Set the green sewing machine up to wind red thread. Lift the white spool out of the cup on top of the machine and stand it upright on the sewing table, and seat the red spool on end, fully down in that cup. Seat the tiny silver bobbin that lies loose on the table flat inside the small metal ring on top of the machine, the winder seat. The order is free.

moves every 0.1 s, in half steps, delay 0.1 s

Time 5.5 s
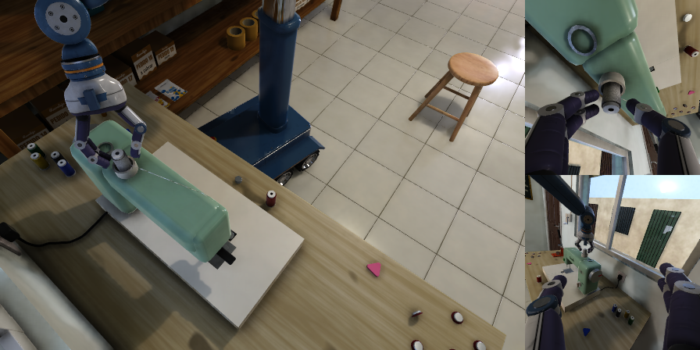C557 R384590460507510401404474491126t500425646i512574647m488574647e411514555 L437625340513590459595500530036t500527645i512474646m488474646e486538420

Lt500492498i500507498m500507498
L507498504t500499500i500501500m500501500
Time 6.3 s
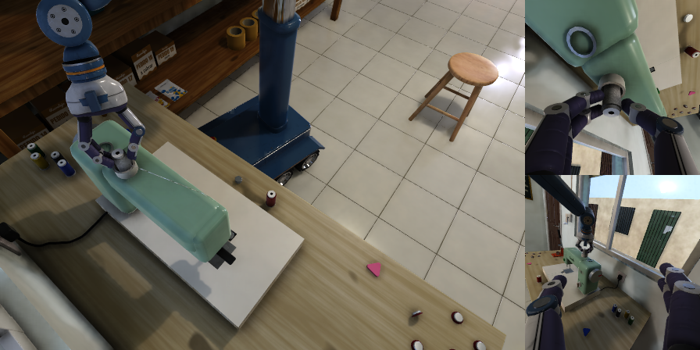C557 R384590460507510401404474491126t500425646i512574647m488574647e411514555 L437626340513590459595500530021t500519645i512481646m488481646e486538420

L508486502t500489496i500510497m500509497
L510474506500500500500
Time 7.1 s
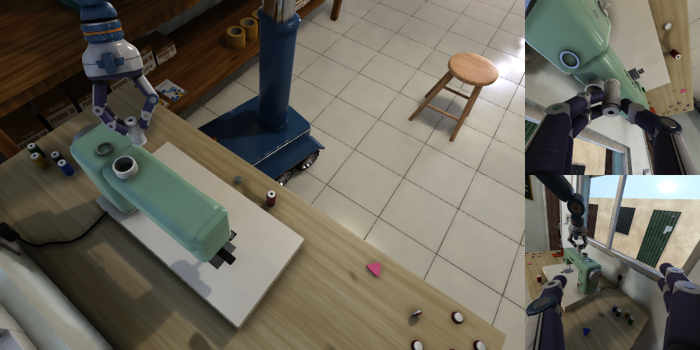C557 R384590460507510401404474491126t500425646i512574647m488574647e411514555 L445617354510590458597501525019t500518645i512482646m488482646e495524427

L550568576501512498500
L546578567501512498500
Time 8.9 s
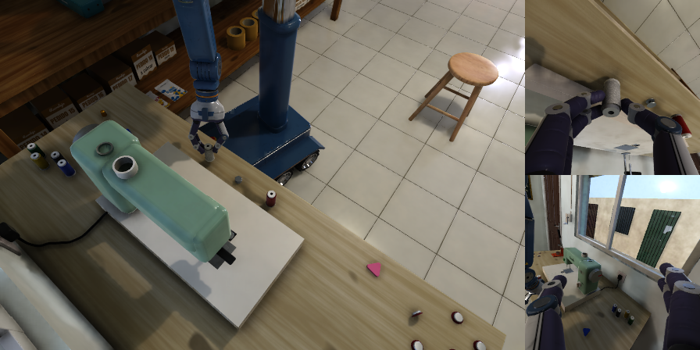C557 R384590460507510401404474491126t500425646i512574647m488574647e411514555 L468689394497590457600500492019t500518645i512482646m488482646e477555416

hold
hold
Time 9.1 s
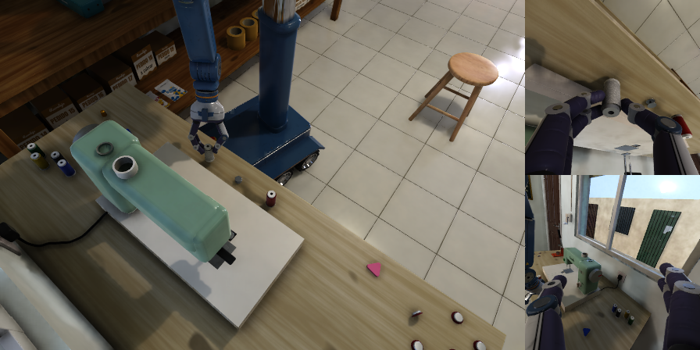C557 R384590460507510401404474491126t500425646i512574647m488574647e411514555 L468689394497590457600500492019t500518645i512482646m488482646e477556416

L506508506505500499500
L508516507510500499500
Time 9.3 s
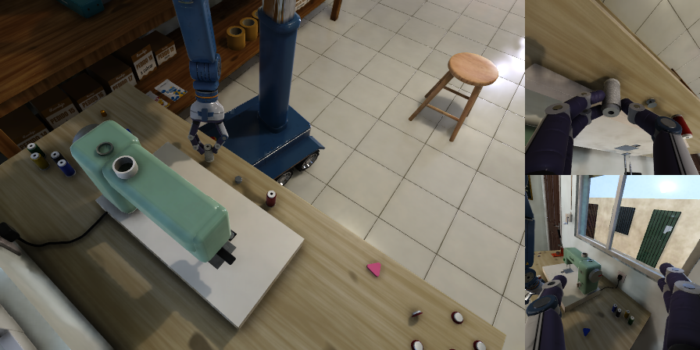C557 R384590460507510401404474491126t500425646i512574647m488574647e411514555 L468690394497590457600500492019t500518645i512482646m488482646e477555416

L506518506
L505516503t500491497i500507498m500506499
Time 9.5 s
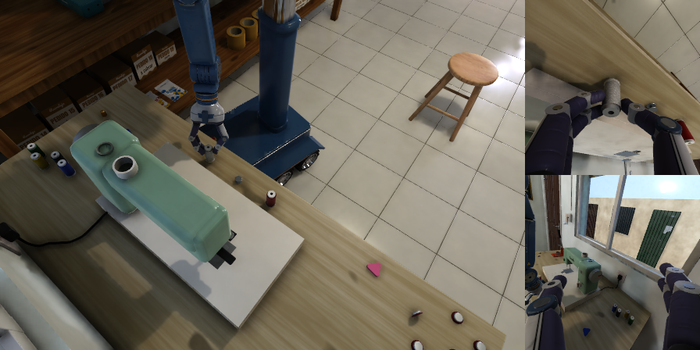C557 R384590460507510401404474491126t500425646i512574647m488574647e411514555 L468692394497592461600500492019t500518645i512482646m488482646e478556415

Lt500497499i500502499m500502499
Lt500501500i500499500m500499500
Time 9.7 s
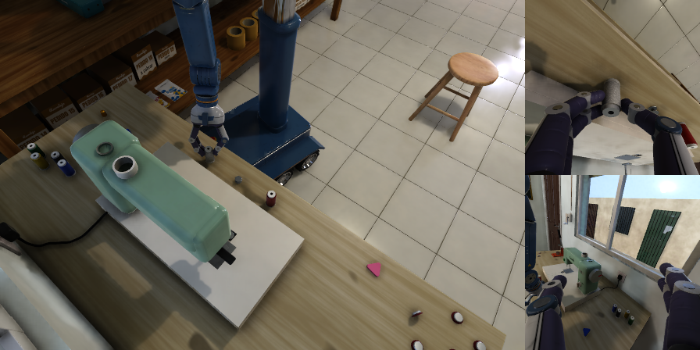C557 R384590460507510401404474491126t500425646i512574647m488574647e411514555 L468693394497592461600500492020t500518645i512482646m488482646e478558415

Lt500503500i500497500m500497500
L508500502t500504500i500496500m500496500
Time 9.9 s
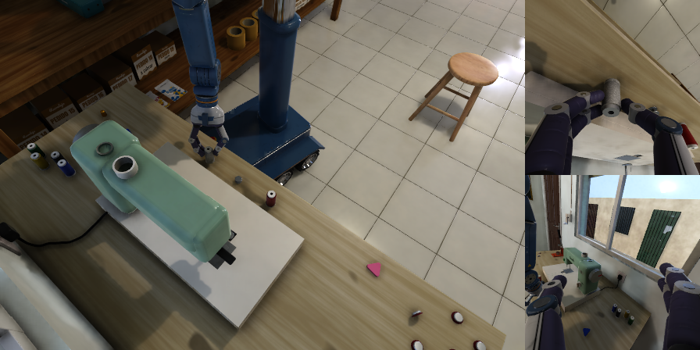C557 R384590460507510401404474491126t500425646i512574647m488574647e411514555 L468693395497592461600500492022t500520645i512480646m488481646e478558415

hold
hold
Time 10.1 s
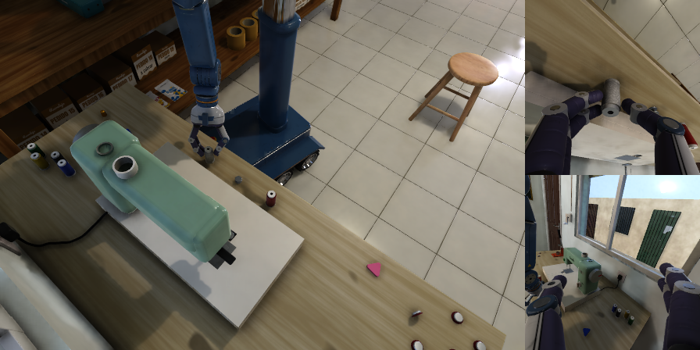C557 R384590460507510401404474491126t500425646i512574647m488574647e411514555 L468693395497592461600500492027t500522645i512478646m488478646e478558415

Lt500502500
L506496501t500505500i500496500m500496500
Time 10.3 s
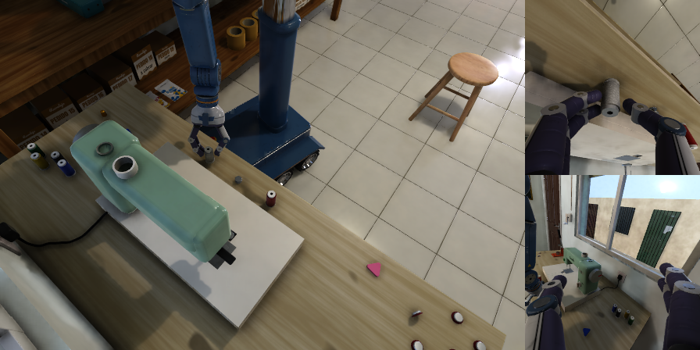C557 R384590460507510401404474491126t500425646i512574647m488574647e411514555 L468693395497592461600500492029t500523645i512477646m488477646e478558415

L506480501
L510460499500498500500
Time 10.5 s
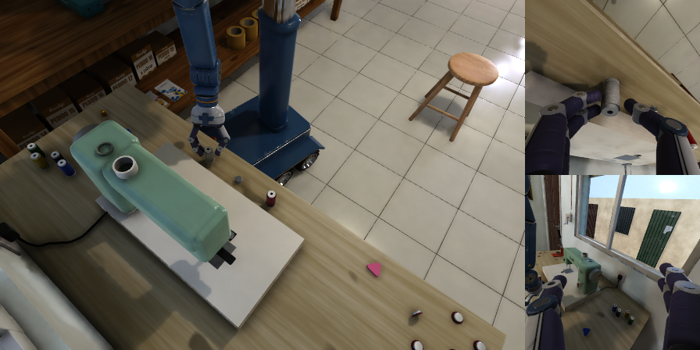C557 R384590460507510401404474491126t500425646i512574647m488574647e411514555 L468693394497592461600500492034t500526645i512475646m488476646e478558415

L527448486498490499500i500498500m500498500
L548446470498480499500
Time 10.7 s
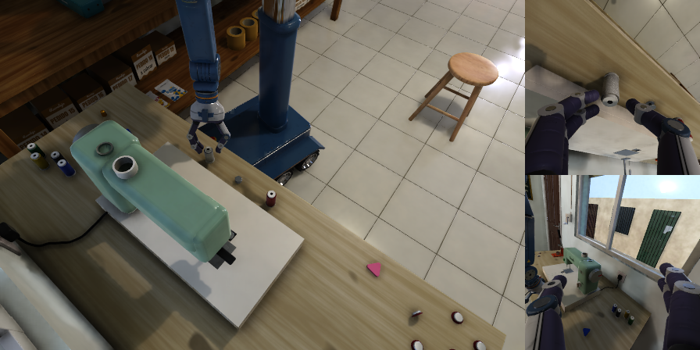C557 R384590460507510401404474491126t500425646i512574647m488574647e411514555 L468688394497592461600500493037t500528645i512473646m488474646e480554414

L567466454498472499500
L579486442498468499500
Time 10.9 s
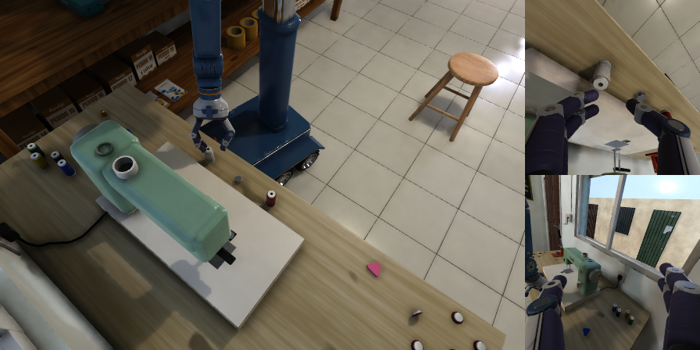C557 R384590460507510401404474491126t500425646i512574647m488574647e410514555 L473682390500592461600500501038t500528645i512473646m488473646e489549411

L583498440498464496500
L581498443498464496500
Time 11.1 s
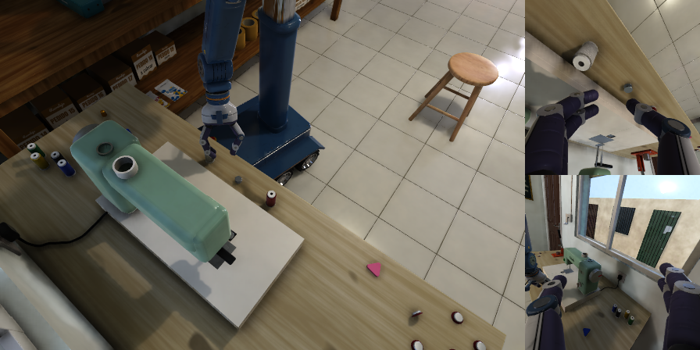C557 R384590460507510401404474491126t500425646i512574647m488574647e410514555 L481682384505592461599501513038t500528645i512473646m488473646e502550405

L580498445498462496500
L582496444495462497500
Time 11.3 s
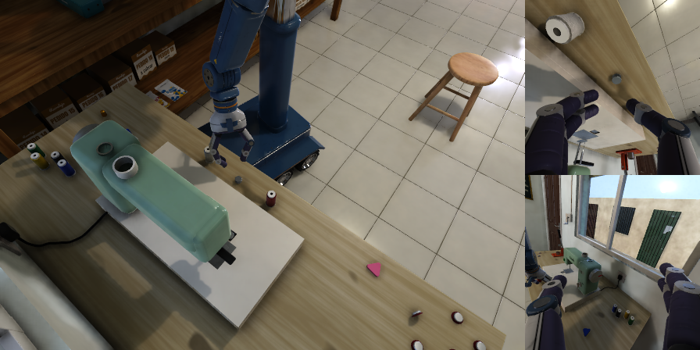C557 R384590459507510401404474491126t500425646i512574647m488574647e410514555 L489682378511592462597500526038t500528645i512473646m488473646e514552401

L586494442495464497500
L590494440498464496500
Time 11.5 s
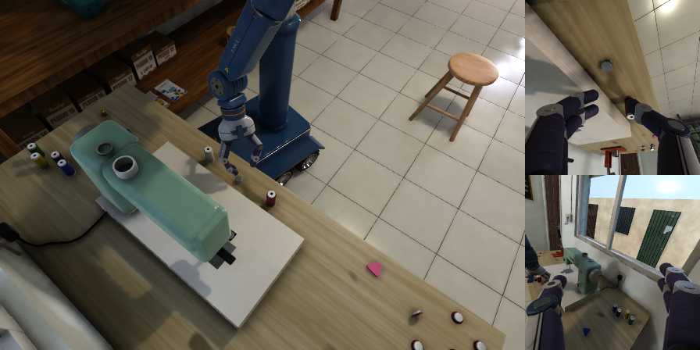C557 R384590460507510401404474491126t500425646i512574647m488574647e410514555 L496682372516591462592500539038t500528645i512473646m488473646e524555399

L585496444498468496500
L577498448497474498500
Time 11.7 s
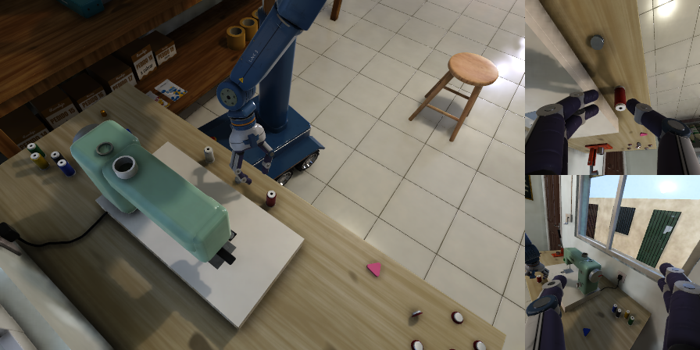C557 R385590460507510401404474491126t500425646i512574647m488574647e410514555 L504682365521591464587499550038t500528645i512473646m488473646e535559399

L562502463497484498500
L544504477499490497500
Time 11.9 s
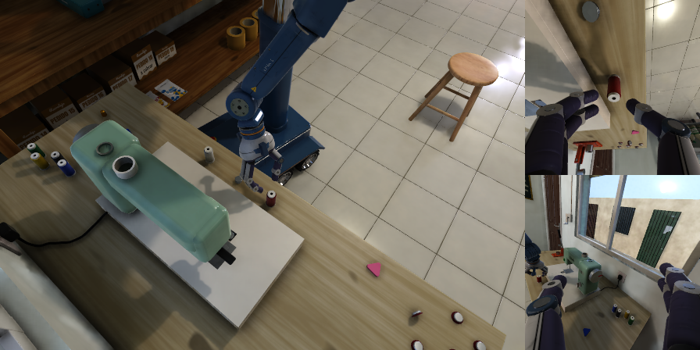C557 R384590460507510401404474491126t500425646i512574647m488574647e410514555 L511683360524591465582500557038t500528645i512473646m488473646e543562399

L527504490
L514502499
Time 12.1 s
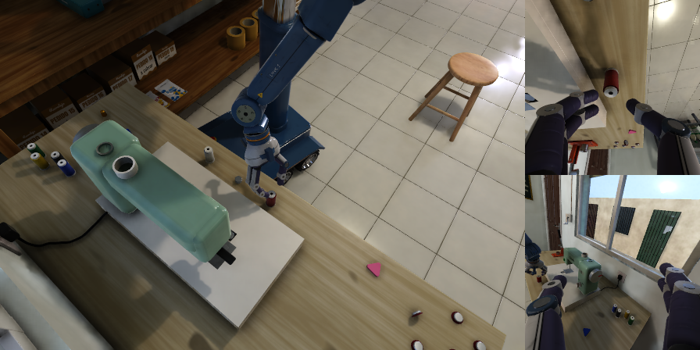C557 R385590460507510401404474491126t500425646i512574647m488574647e410514555 L514684358525591466581500559038t500528645i512473646m488473646e545564399

hold
L513494505
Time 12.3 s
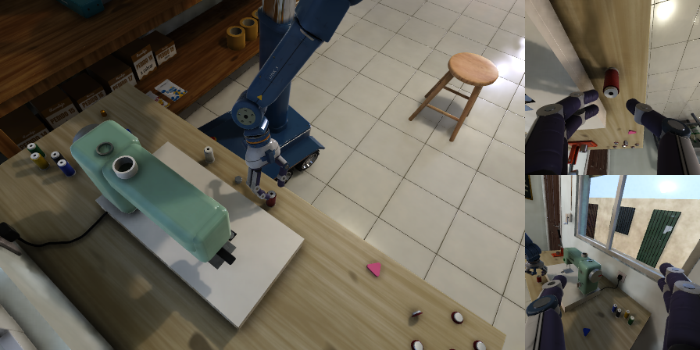C557 R384590460507510401404474491126t500425646i512574647m488574647e411514555 L514685358526590466581499559038t500528645i512473646m488473646e543564399

hold
hold
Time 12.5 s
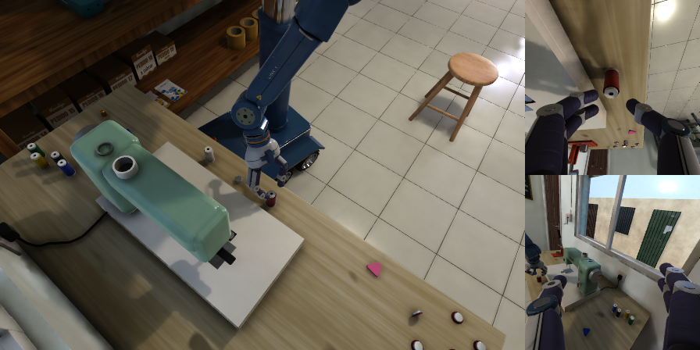C557 R384590460507510401404474491126t500425646i512574647m488574647e411514555 L514685358526590466581499559038t500528645i512473646m488473646e543564399

L511506504
L510518503
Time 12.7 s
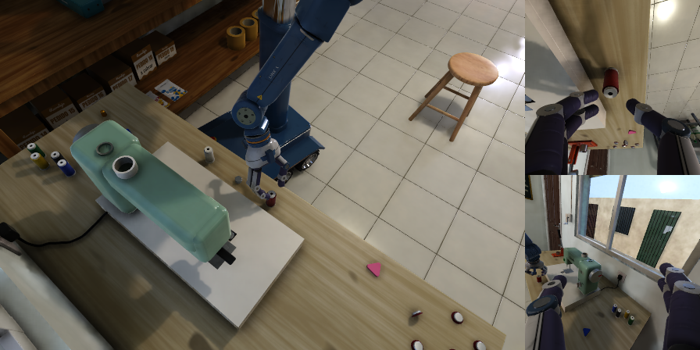C557 R385590460507510401404473491126t500425646i512574647m488574647e411514555 L514685358526590466581499559038t500528645i512473646m488473646e543564399

L510526503500500500500
L510526503m500499500
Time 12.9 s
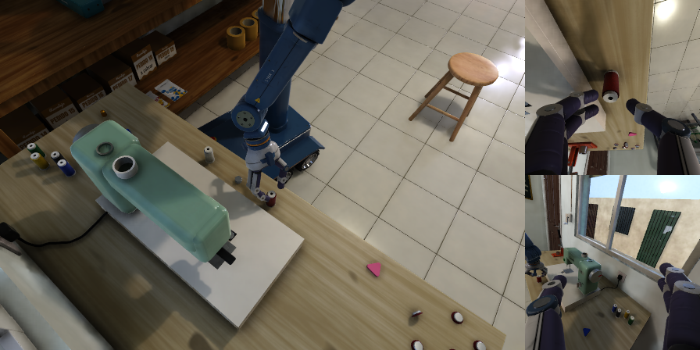C557 R384590460507510401404474491126t500425646i512574647m488574647e411514555 L514688357526590466581499559038t500528645i512473646m488473646e540564398

L511520504t500497500i500502500m500502500
L511512504i500503500
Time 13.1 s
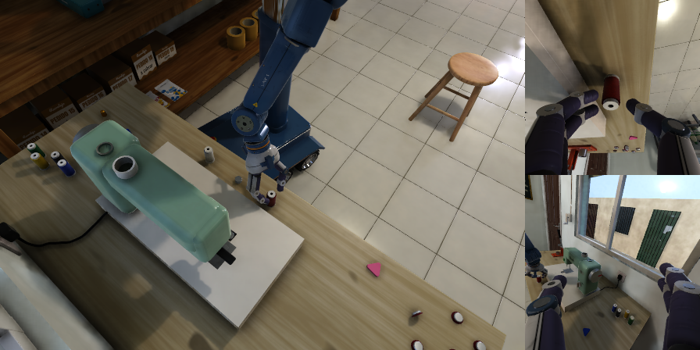C557 R384590460507510401404474491126t500425646i512574647m488574647e411514555 L514691357525590466581500559038t500528645i512473646m488473646e535565397

Lt500496500m500503500
Lt500500501
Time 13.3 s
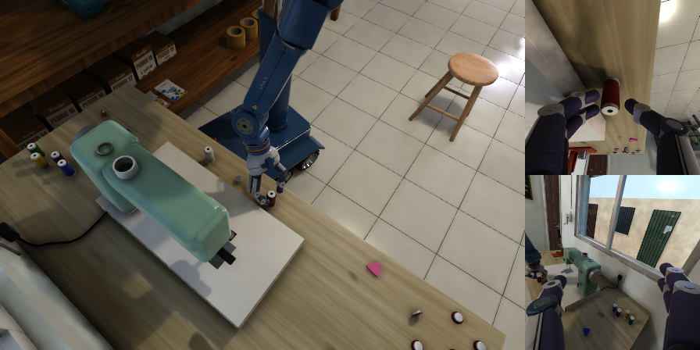C557 R384590460507510401404474491126t500425646i512574647m488574647e411514555 L514693357525590466581500559034t500525645i512475646m488474646e533566397

Lt500497500i500503500m500502500
Lt500496500i500504500m500503500
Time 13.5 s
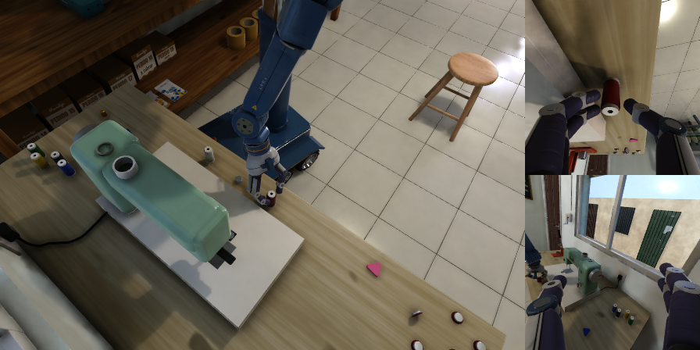C557 R384590460507510401404474491126t500425646i512574647m488574647e411514555 L514693357525590466581500559032t500525645i512475646m488476646e533566397

Lt500495500i500510500m500510500
Lt500496500i500504500
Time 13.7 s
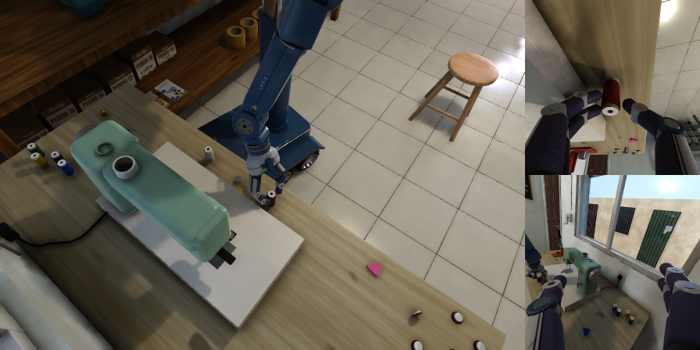C557 R384590460507510401404474491126t500425646i512574647m488574647e411514555 L514693357525590466581500559027t500522645i512478646m488477646e533566397

Lt500496500i500504500m500504500
Lt500497499i500501500m500499500
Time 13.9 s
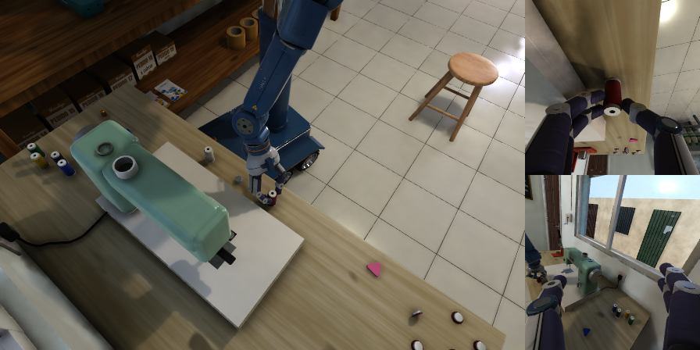C557 R384590460507510401404474491126t500425646i512574647m488574647e411514555 L514693357525590466581500559022t500521646i512482646m488482647e533566397

Lt500493498i500505499m500503499
Lt500490496i500508497m500508497
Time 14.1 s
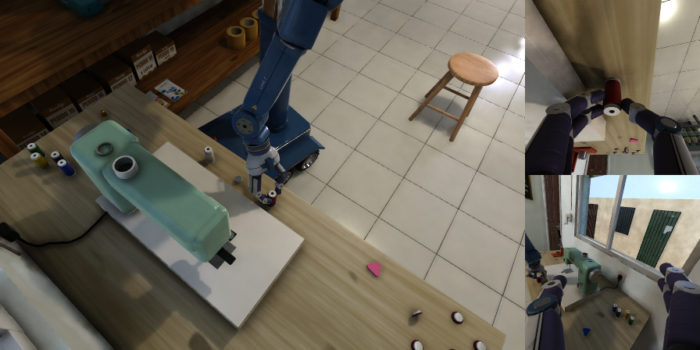C557 R384590460507510401404474491126t500425646i512574647m488574647e411514555 L514693357525590466581500559022t500520645i512482647m488481647e533566397

Lt500490496i500509497m500509497
L511490504t500489496i500509497m500509497
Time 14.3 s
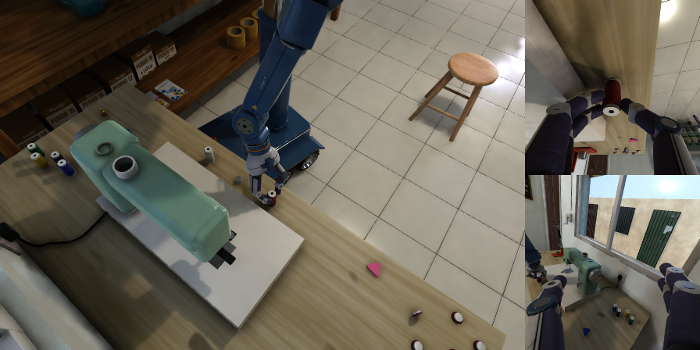C557 R384590460507510401404474491126t500425646i512574647m488574647e411514555 L514693357525591466581500559019t500519645i512482646m488482646e533566397

L511480504i500509497m500509497
L507458504
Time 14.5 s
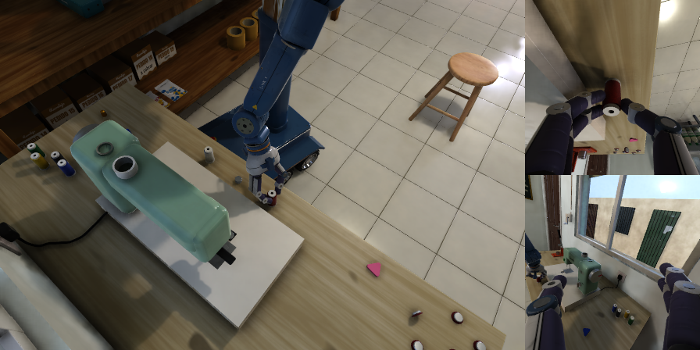C557 R384590460507510401404474491126t500425646i512574647m488574647e411514555 L514692357525590466581500559019t500518645i512483646m488482646e533566397

L503430502500502500500
L496408500501504498500t500488496i500510497m500510497
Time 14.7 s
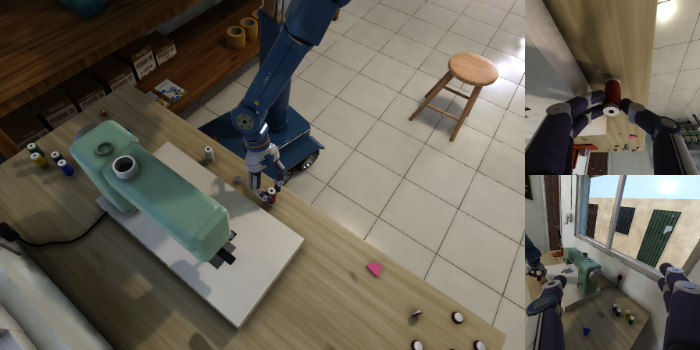C557 R384590459507510401404474491126t500425646i512574647m488574647e411514555 L513688357525591466581500559019t500518645i512483646m488482646e537564397

L480396498501508498500
L470396496499510497500
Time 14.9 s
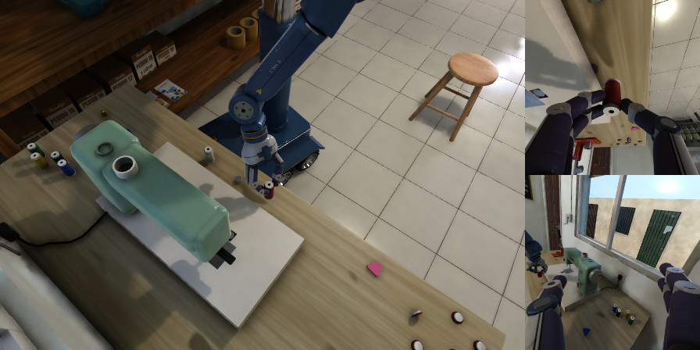C557 R385590460507510401404474491126t500425646i512574647m488574647e410514555 L510678357524591465582500557019t500518645i512483646m488482646e547563400

L463396492499512497500
L458398491501514498500
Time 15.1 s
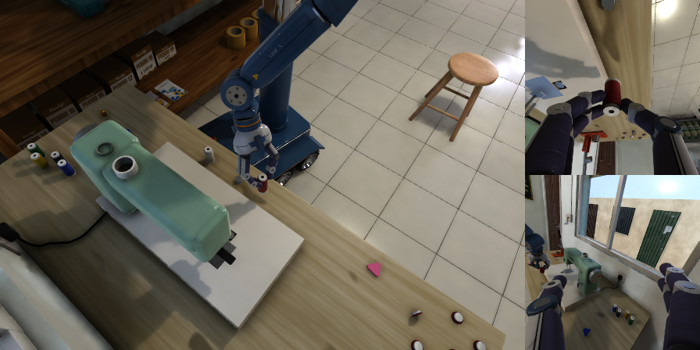C557 R385590460507510401404473491126t500425646i512574647m488574647e410514555 L505668356523590464585500553019t500518645i512483646m488483646e550560401

L456400492501514498500
L454402491500516500500
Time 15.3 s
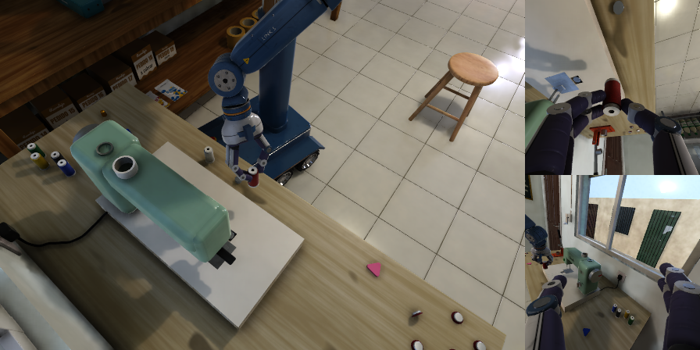C557 R384590460507510401404474491126t500425646i512574647m488574647e411514555 L499658354521591463587500549019t500518645i512483646m488483646e550555403

L451404489500516500500
L448408490500516500500
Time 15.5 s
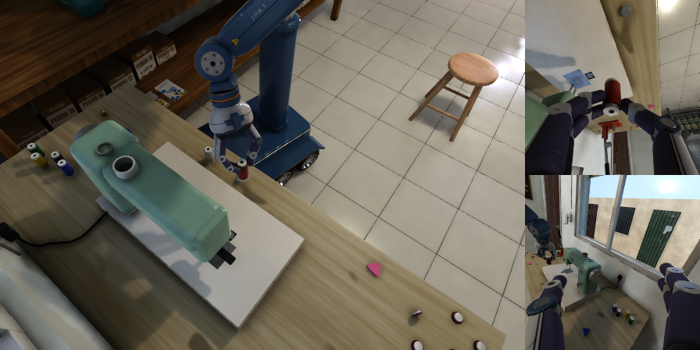C557 R384590460507510401404474491126t500425646i512574647m488574647e411514555 L493648353519590461590500543019t500518645i512483646m488483646e546547405

L443412489500516500500
L438416486502518501500
